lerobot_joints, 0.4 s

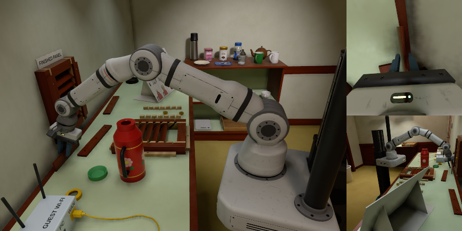R joints -5 59 64 3 39 82, 819 79 842, 30 6 -95, 93 19 31, 23. Torso joints 484. Base. Camera 107 694 1401, 31 -84 -44, -94 -33 -3
{"j1.pos": -5.4, "j2.pos": 59.4, "j3.pos": 63.7, "j4.pos": 2.8, "j5.pos": 38.9, "j6.pos": 81.9, "grip.pos": 21, "t1.pos": 484.5, "forward.pos": 0.0, "left.pos": 0.0, "turn_left.pos": 0.0}

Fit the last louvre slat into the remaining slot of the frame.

{"j1.pos": -5.4, "j2.pos": 59.4, "j3.pos": 63.8, "j4.pos": 2.8, "j5.pos": 38.8, "j6.pos": 81.9, "grip.pos": 0, "t1.pos": 484.5, "forward.pos": 0.0, "left.pos": 0.0, "turn_left.pos": 0.0}
